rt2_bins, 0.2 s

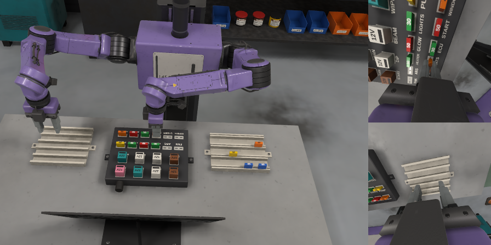R 480 -414 148, 0 0 -100, 2 -100 0, 46. L 403 -64 67, 0 0 -100, -100 -2 0, 8. Base. Camera 1230 15 1030, -68 2 -74, -3 100 5

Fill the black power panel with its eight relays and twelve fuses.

0 128 128 128 128 128 128 131 128 128 120 128 128 128 255 128 128 128
